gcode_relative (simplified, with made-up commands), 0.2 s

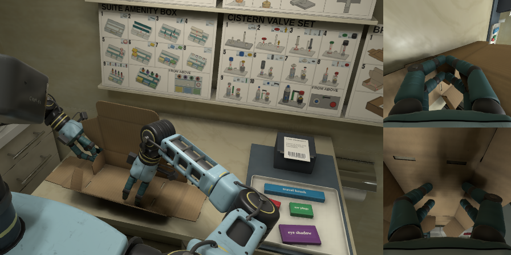R 483 13 24, 0 34 -94, -100 -1 0, 52, tips 19 -34 131, 19 34 131, -19 35 131, -19 -34 131. L 579 180 51, 1 -74 -67, -12 -67 74, 0, tips 19 4 130, 19 -9 131, -19 -10 131, -19 2 128. Base. Camera -146 -289 690, 82 18 -55, 23 -97 2

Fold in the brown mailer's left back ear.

T1 G91 G1 X-0.2 Y0.5 Z0.1 A0.0 B0.0 C0.0 S47.4
T2 G91 G1 X-4.2 Y-18.3 Z-4.8
T2 M100 (thumb) 0.1 -17.3 -10.2
T2 M100 (index) 0.0 24.7 -16.1
T2 M100 (middle) 0.0 25.3 -15.6
T2 M100 (ring) 0.0 -23.9 -15.9
M100 (base) 0.2 0.3 0.1
